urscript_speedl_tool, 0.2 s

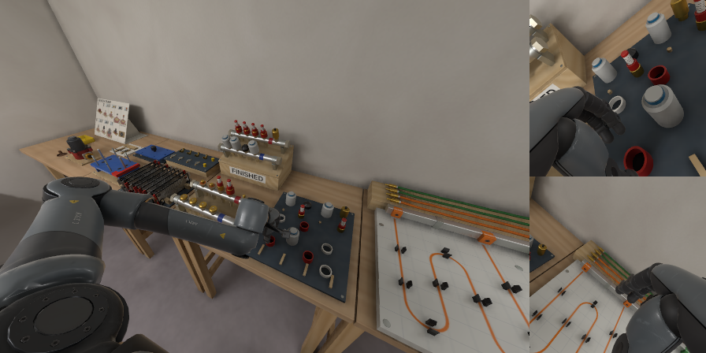R 470 173 101, 0 100 -1, 38 1 93, 96, tips 17 -13 122, 29 106 123, 6 107 125, -18 107 121. L 20 519 388, -1 100 0, -35 0 -94, 43, tips 17 -17 123, 26 -77 124, 6 -77 124, -13 -40 67. Base. Head 22 36. Camera 576, 0 58 81, 100 0 0

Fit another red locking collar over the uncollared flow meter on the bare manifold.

speedl(in_tool([0.000, 0.000, 0.000, 0.00, 0.00, 0.00]), a=5) # right
rq_move(0) # right
set_thumb([0.000, 0.000, 0.000]) # right
set_index([0.000, 0.000, 0.000]) # right
set_middle([0.000, 0.000, 0.000]) # right
set_ring([0.000, 0.000, 0.000]) # right
speedl(in_tool([0.000, -0.001, 0.111, 0.00, 0.00, 0.00]), a=5) # left
rq_move(140) # left
set_thumb([0.000, 0.000, 0.000]) # left
set_index([0.000, 0.000, 0.000]) # left
set_middle([0.000, 0.000, 0.000]) # left
set_ring([0.000, 0.000, 0.000]) # left
set_base([0.000, 0.000, 0.00])
set_head([0.00, 0.00])
